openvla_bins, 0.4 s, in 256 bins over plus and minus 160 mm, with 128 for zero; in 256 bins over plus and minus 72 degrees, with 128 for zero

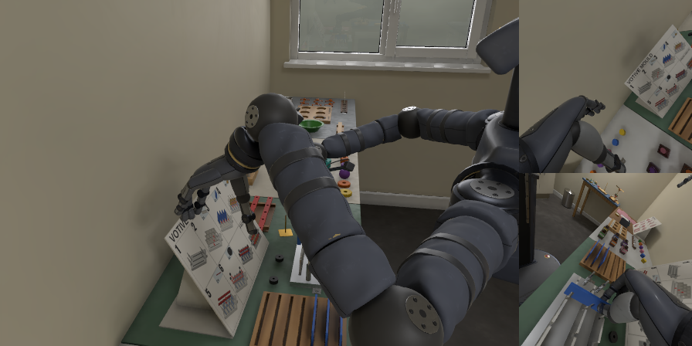R 162 166 1301, 6 93 35, -23 36 -91, 0, tips 15 40 125, 16 56 126, 6 44 70, -10 40 62, -21 39 57. L -63 77 771, 1 91 41, 85 21 -48, 96, tips 15 12 123, 21 -106 124, 4 -106 125, -13 -107 122, -28 -104 102. Base. Camera 813, -1 -91 -41

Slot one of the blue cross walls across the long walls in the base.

131 133 131 130 126 131 0 128 128 128 128 128 128 128 128 128 128 128 128 128 128 128 128 128 128 128 128 128 255 128 128 128 128 128 128 128 128 128 128 128 128 128 128 128 128 128 128
